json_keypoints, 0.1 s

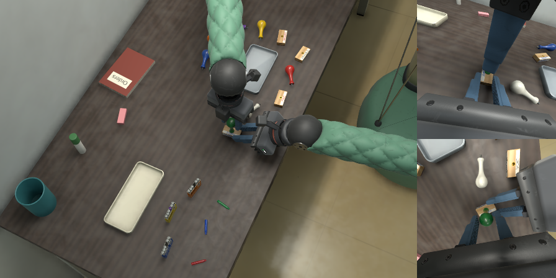R 640 -603 850, 0 0 -100, 22 97 0, 34. L 642 -580 799, 0 -84 -55, -100 0 0, 24. Camera 1245 -333 2022, -40 -23 -88, -37 93 -8
{"right": {"points": [640.6, -603.0, 969.8, 634.3, -629.1, 849.8, 646.3, -576.6, 849.8]}, "left": {"points": [641.9, -479.7, 864.9, 619.6, -580.2, 799.3, 663.6, -580.4, 799.4]}}

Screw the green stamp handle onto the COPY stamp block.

{"right": {"points": [640.9, -603.3, 968.5, 647.1, -629.2, 848.4, 633.9, -577.0, 848.5]}, "left": {"points": [641.9, -479.9, 864.6, 631.2, -580.4, 799.0, 652.2, -580.5, 799.1]}}
